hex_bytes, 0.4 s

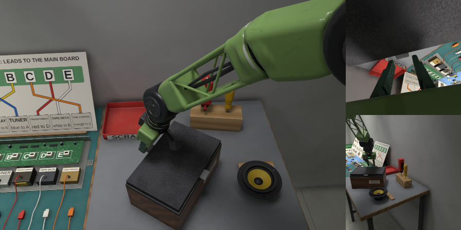R -95 697 543, -29 94 17, -51 0 -86, 43. Base. Camera 840, -2 72 69, 100 2 0

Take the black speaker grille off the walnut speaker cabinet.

8387F88B1800800800968800800800
